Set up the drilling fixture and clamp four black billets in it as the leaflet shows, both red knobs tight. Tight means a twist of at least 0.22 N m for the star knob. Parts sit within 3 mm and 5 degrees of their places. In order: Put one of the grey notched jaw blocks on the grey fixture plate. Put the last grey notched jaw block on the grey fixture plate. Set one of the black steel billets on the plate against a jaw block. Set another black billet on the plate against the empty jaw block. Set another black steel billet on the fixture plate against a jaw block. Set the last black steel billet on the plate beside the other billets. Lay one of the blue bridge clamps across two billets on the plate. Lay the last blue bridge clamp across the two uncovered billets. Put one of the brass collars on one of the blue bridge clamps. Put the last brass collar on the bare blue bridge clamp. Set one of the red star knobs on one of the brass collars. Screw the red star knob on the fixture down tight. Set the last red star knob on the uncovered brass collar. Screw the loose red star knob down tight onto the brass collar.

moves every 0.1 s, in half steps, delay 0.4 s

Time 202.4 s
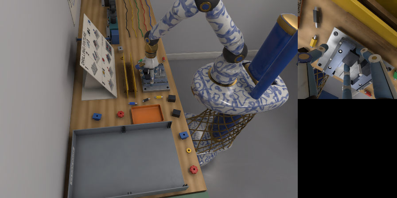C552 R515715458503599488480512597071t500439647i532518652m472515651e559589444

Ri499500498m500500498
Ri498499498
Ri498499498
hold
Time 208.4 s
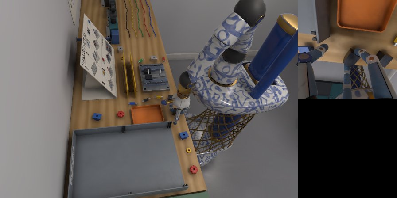C552 R552715401500600500520500598064t500439647i526514653m474513653e589580414

R471472602497482506500
R468478611497480508500
R468482615497478508500
R468484613497478508500
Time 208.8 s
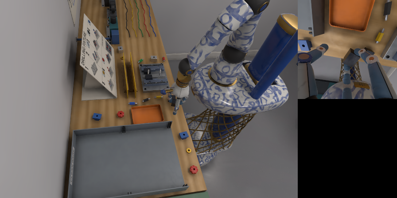C552 R548706413497600497513503599064t500439647i526514653m474513653e592574428

R468488609499480508500
R474496596499484508500
R477506580499486506500
R482514558500490504500
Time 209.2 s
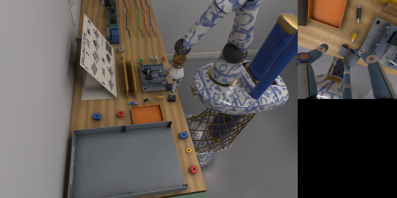C552 R541701437493599493497507600064t500439647i526514653m474513653e591572441

R487520543502492504500
R493522525
R499522510
R500518502
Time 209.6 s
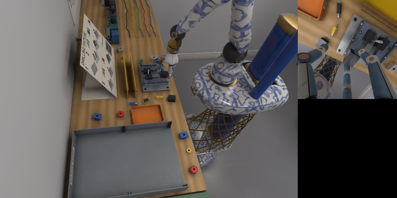C552 R535701457489599490485509598064t500439647i526514653m474513653e585573447

R500510500
hold
R500500500
hold
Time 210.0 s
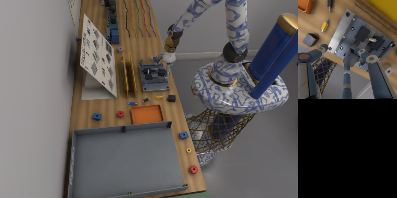C552 R534707461488599490482508598064t500439647i526514653m474513653e579576449

R500498500
R500498500
R502504498500498502500
R502510498502496502500
R502512498502498502500
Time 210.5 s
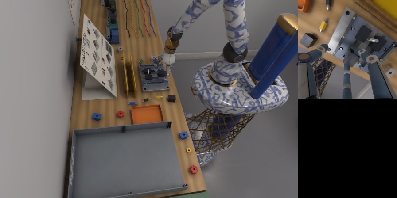C552 R533708461488599490482508598064t500439647i526514653m474513653e579576449

R500510498
R502504500
R504502500
R502504498500500496500
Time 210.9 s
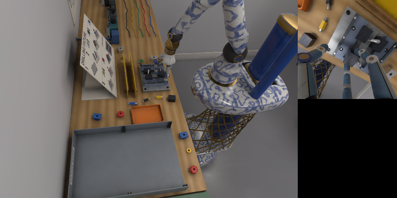C552 R534709461487599491481507598064t500439647i526514653m474513653e578576449

R498506496501500492500
R494510495501500486500
R492510497504500482500
R494510497506500485500
